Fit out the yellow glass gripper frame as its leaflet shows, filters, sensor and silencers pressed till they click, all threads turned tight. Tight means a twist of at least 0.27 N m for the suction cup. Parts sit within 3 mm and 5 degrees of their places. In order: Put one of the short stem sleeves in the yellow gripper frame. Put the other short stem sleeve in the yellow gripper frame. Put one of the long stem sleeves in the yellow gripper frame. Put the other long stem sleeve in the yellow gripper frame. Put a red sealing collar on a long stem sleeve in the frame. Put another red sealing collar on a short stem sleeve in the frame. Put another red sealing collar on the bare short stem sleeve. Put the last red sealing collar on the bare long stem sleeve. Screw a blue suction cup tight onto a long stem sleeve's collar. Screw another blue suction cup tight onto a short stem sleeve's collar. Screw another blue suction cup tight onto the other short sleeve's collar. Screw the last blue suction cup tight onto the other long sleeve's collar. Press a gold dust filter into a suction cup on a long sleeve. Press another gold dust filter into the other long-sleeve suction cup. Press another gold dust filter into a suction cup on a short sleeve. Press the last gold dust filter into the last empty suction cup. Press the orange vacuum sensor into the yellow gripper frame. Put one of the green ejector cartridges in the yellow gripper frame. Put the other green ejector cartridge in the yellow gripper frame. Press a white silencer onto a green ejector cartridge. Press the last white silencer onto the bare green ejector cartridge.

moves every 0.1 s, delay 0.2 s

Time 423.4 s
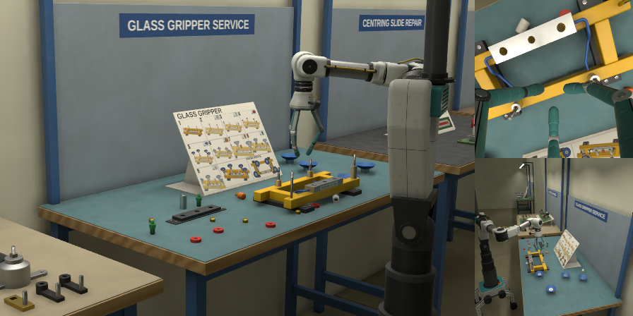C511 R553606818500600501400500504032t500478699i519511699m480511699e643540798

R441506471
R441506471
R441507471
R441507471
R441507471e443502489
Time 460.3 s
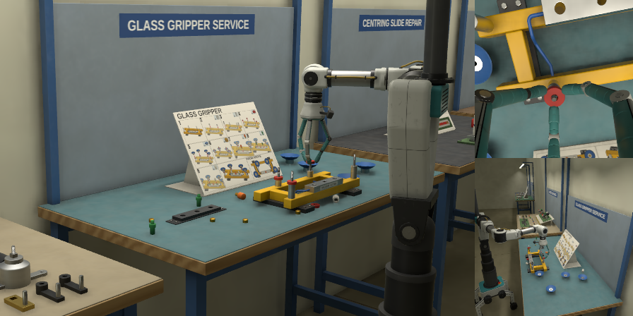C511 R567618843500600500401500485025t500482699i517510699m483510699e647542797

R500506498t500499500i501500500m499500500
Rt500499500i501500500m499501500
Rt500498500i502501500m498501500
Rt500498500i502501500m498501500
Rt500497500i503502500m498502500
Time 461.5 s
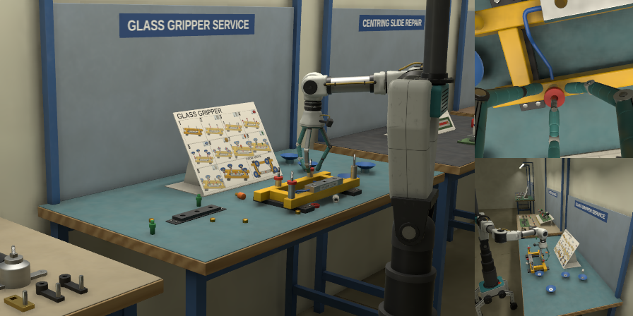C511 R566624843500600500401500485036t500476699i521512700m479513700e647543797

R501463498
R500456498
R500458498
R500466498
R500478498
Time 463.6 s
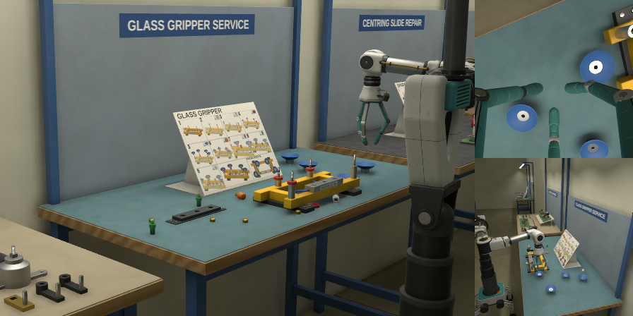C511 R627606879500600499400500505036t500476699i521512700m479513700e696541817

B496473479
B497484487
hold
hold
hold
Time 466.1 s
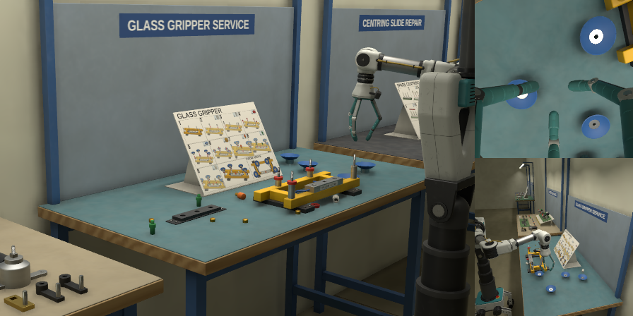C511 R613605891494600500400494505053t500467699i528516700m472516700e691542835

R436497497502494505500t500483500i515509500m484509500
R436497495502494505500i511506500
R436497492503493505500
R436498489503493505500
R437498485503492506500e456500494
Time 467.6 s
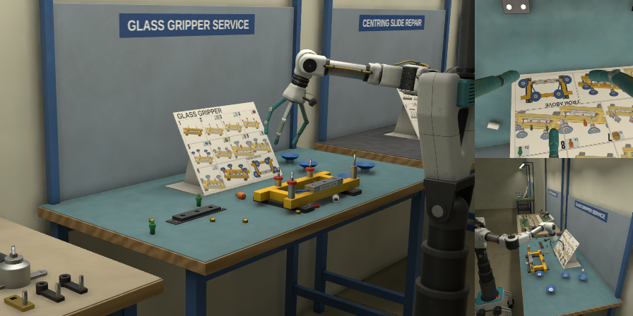C511 R540603864469595507409472469109t500439699i553531700m447531700e651545835

R508498433503493505500
R511498433502493505500
R513498434502494504500
R514498434502494503500e511503501
R515498434503495503500e506503500
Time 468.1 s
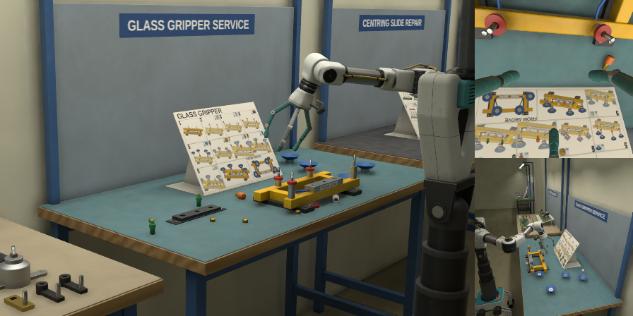C511 R540602836461592509416468457109t500439699i553531700m447531700e659548837

R516498434503495503500e504503500
R517501434502495503500e500507499
R516503435502495503500e496506499
R516508436502496502500e490510498
R516513437502496502500
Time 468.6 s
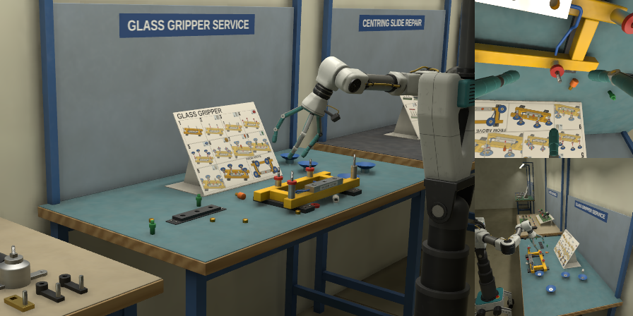C511 R546602807455589510421466449109t500439699i553531700m447531700e661550836

R519522441502496502500
R520530449502497502500e492532493
R515540464e499538493
R508546480
R503543492
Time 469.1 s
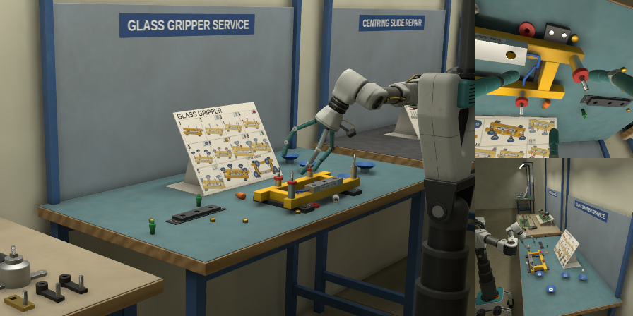C511 R553609782452587510425465443109t500439699i553531700m447531700e655557835

R501534497
R501520498
hold
hold
R500500499
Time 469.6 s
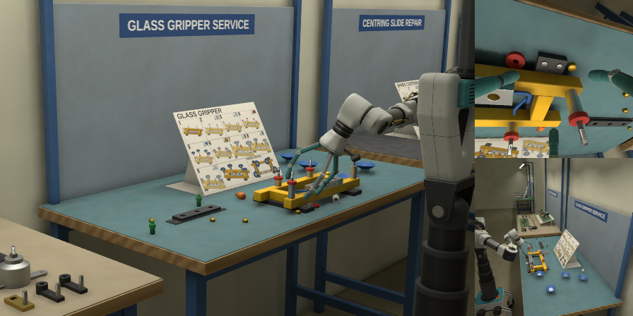C511 R555625777451587510426465443109t500439699i553531700m447531700e656570832

hold
hold
R500488499
R500478499
R500475499
R501479499
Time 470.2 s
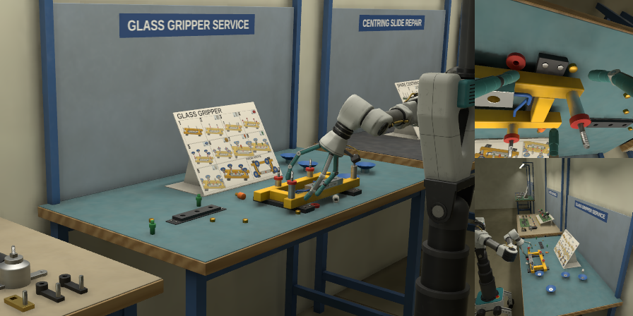C511 R555624777451587510426465443109t500439699i553531700m447531700e656570832

R501483498
R500484498
R500484498e501498501
R500484499e501510497
R498483496501498500500e498540487
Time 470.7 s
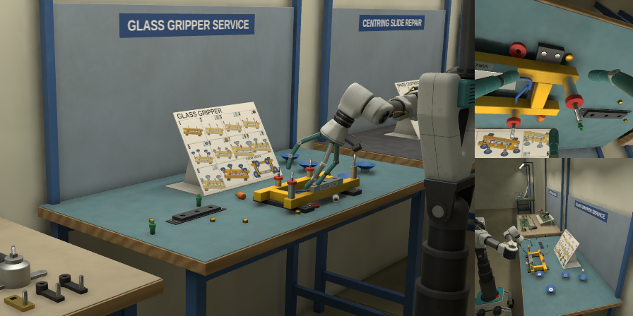C511 R555616777451587510426465443109t500439699i553531700m447531700e655565833

R499484497501499500500e495571472
R489484503501499499500e486559472
R473483510503500498500
R454483514505499496500
R442486513507497495500t500502500i499500500m501500500
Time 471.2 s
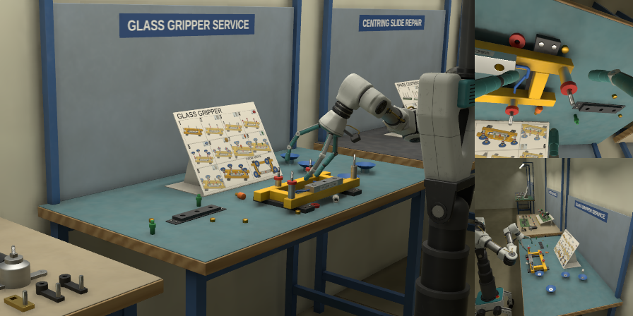C511 R553609778452587509427465442109t500439699i553531700m447531700e651582826

R436489514508496494500t500507500i495497500m505497500
R435492514508495494500t500512500i490494500m510494500
R435494515508495494500t500512500i490494500m510494500
R435496516508494494500t500512500i490494500m510494500
R435497517510494492500t500512500i490494500m510494500
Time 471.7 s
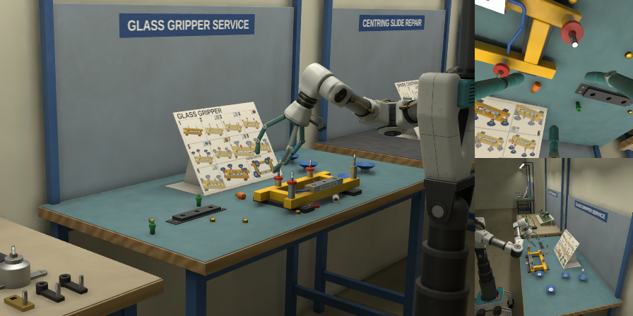C511 R528605785459590516427478435092t500449699i546527700m454527700e630576821

R435499517511493491500t500505500i490494500m510494500
R438502517513491488500t500505500i496497500m504498500
R444504517515488485500t500501500i499500500
R467506515517486482500t500506499i495497499m505497499
R496509510518485479500t500502500i497499500m503498500
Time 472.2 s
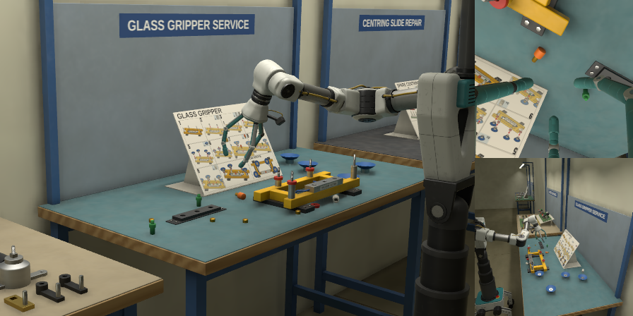C511 R501605794471592525433500426065t500461699i534519700m466519700e607563810

R526511504517486480500t500504500i494497499m506497499
R547511498515488482500t500499500i501500500m499500500e508489512
R558510494511490485500t500499500m499501500e516478524
R563509493509492486500e520465528
R566510491507494487500e519459525
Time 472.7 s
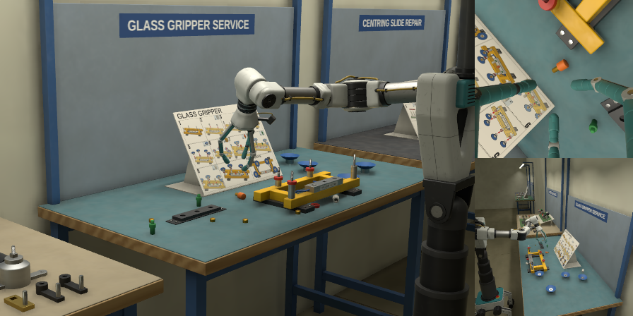C511 R506610798491590543455535418056t500465699i530517699m470517699e596555801

R566510490506495488500e517454520
R566509489504496489500e517452516
R566509488504496490500e514448510
R566509488503497491500e514459507
R566509488503497491500e512462504
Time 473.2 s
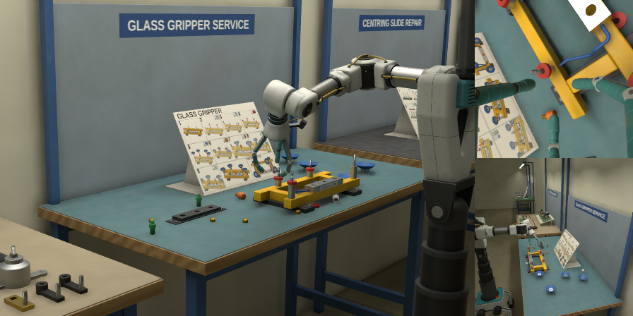C511 R534614795501585552470550419059t500464699i531518699m469518699e605538812

R566510488503498491500e512472505
R566510488503498491500e511483506
R558515489502498492500
R547521491502498494500
R531526494501499496500
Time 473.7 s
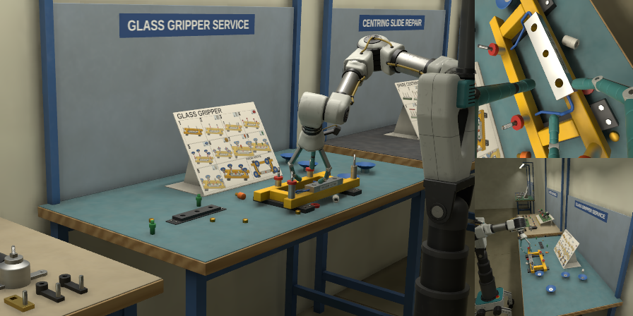C511 R563618790508582557481557420059t500464699i531518699m469518699e610522814

R516527496
R508522499
R502513500m506495500
hold
Rm500499500
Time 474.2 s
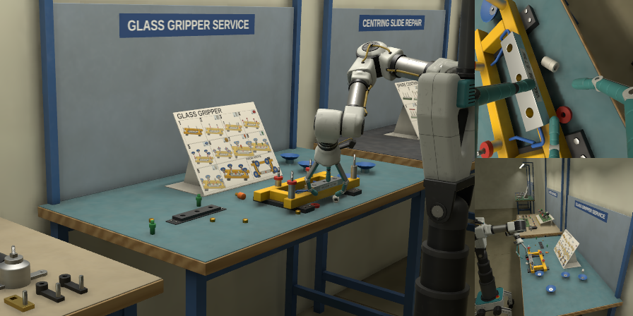C511 R574628788511581558485559421060t500464699i531518699m468519699e611528815

hold
hold
R500505498
R500511498
R500515498
R500515498
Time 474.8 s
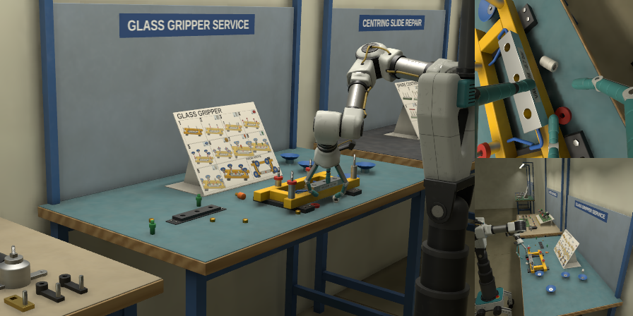C511 R574629788511581558484559420059t500464699i531518699m468518700e610529815

R500512498
R500509498
hold
R502502498
R506500496m500501500
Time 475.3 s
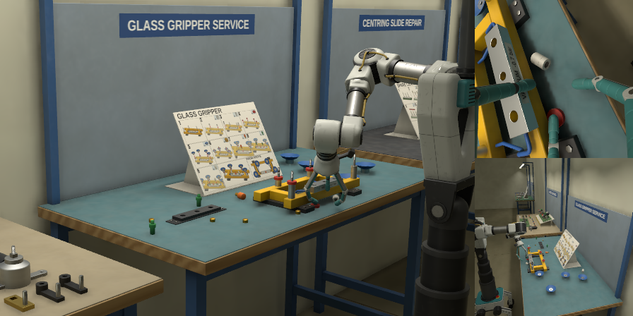C511 R574636788511581558485559421059t500464699i531518699m468518700e609533815

R512500494
R515499492m501502500
R516499492m501503500
R516499491
R516500491
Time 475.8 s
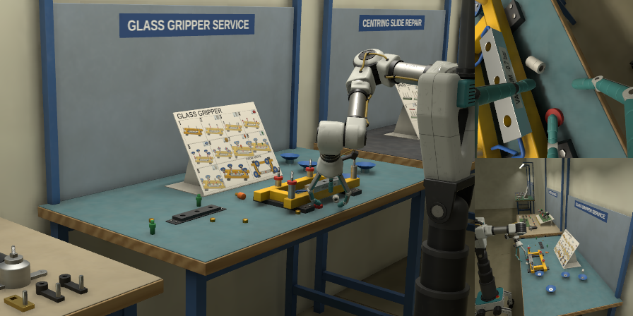C511 R577636787511581558484559420059t500464699i531518699m468516699e609534815

R517500491
R516500492m500503500e501499501
R511500494m500503501
hold
R502498497
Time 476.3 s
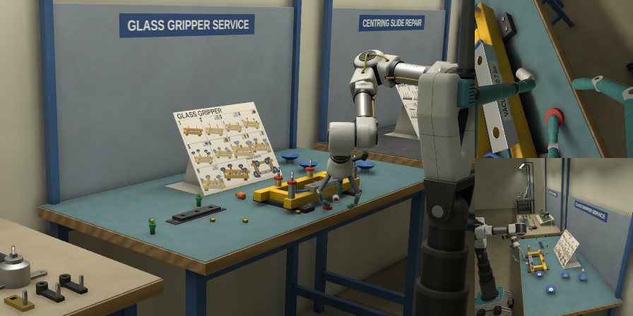C511 R584636783511581558484559420059t500464699i531518699m468517699e609535815

R501497498m501504501
R500495499
R500495499
Rm501502500
Rm500499499
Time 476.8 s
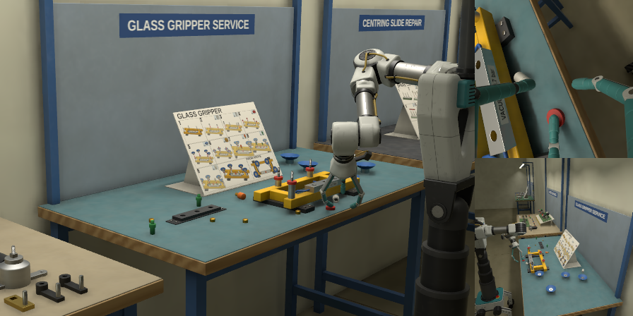C511 R585635782511581558484559420060t500464699i531518699m468519700e609534815

Rm500498499
hold
Rm499499500
hold
R497495499498501501500
R492489499494503502500
R487487501487506505500t500504500i496498500m504497500
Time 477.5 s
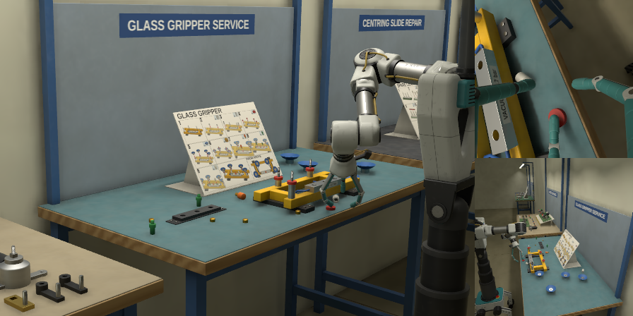C511 R585635783511581557484559420059t500464699i531518699m468519699e609533815

R483490502479509508500
R483495504472511511500t500504500i496498500m504497500
R486498504468513511500t500504500i496498500m504498500
R490499504469513510500t500504500i496498500m504498500
R494500502473511508500t500504500i496498500m504498500
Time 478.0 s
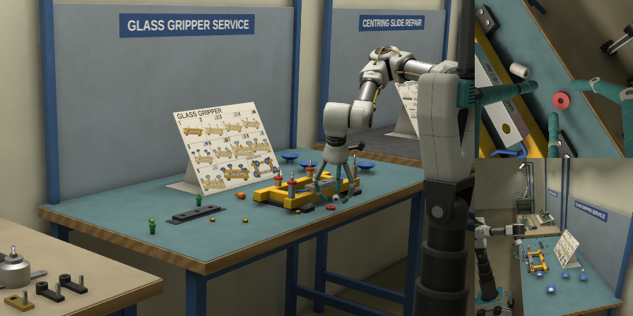C511 R579632782507594533470533411051t500468699i528516699m472516699e623531824

R496500501480508506500t500507499i491495498m509495498
R498500499488505503500t500501500i499500500m501499500
Rt500506499i493496498m507496498
Rt500498501i504502501m496502501
Rm497502501
